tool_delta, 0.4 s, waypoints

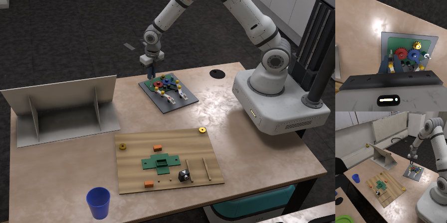R -14 991 1333, 0 100 -1, 76 0 65, 14. Base. Camera 1076, 4 67 74, 100 -6 0

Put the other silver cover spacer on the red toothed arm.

R499500513500500500486 B500500500
